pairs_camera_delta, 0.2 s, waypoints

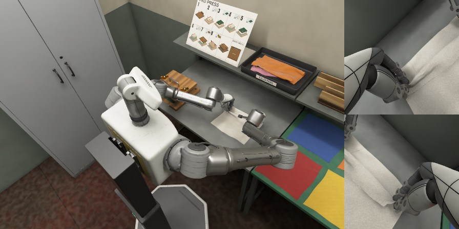R 520 64 1489, 14 63 76, 54 -69 48, 0, tips 17 40 135, 26 53 135, 6 52 136, -11 47 60. L 375 -36 1601, 13 64 76, -84 48 -26, 0, tips 17 -43 133, 25 -58 135, 6 -56 133, -11 -47 60. Base. Camera 2050, -14 -64 -76

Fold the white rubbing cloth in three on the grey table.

R: position x=+1 y=+1 z=+1 rotation rx=+0.0 ry=+0.0 rz=-0.1 grip=+1 thumb thumb_x=+3 thumb_y=+24 thumb_z=-9 index index_x=-3 index_y=-9 index_z=-4 middle middle_x=+0 middle_y=-10 middle_z=-6 ring ring_x=+0 ring_y=-1 ring_z=+0 | L: position x=+1 y=+0 z=+2 rotation rx=+0.1 ry=+0.0 rz=-0.1 thumb thumb_x=+1 thumb_y=-16 thumb_z=-6 index index_x=-2 index_y=+8 index_z=-3 middle middle_x=+0 middle_y=+6 middle_z=-3 ring ring_x=+0 ring_y=+0 ring_z=+0 | base forward=+0 left=+0 turn_left=+0.0
